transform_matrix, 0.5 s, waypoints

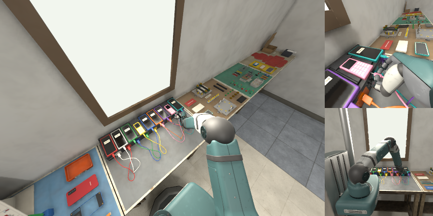R 421 597 60, -21 69 -70, 98 12 -17, 0, tips 19 36 107, 19 56 108, 6 45 63. Base. Head 52 50. Camera -13 234 825, 40 51 -77, 79 -62 0
matrix: 0.036 0.977 -0.208 0.421 0.716 0.120 0.688 0.597 0.697 -0.174 -0.695 0.060; gripper: 0.000; thumb: 0.019 0.036 0.107; index: 0.019 0.056 0.108; middle: 0.006 0.045 0.063
base: 0.000 0.000 0.000
head: 0.908 0.873

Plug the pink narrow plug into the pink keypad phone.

matrix: 0.037 0.977 -0.208 0.420 0.717 0.119 0.687 0.599 0.696 -0.174 -0.696 0.060; thumb: 0.020 0.042 0.104; index: 0.021 0.048 0.103; middle: 0.006 0.046 0.063
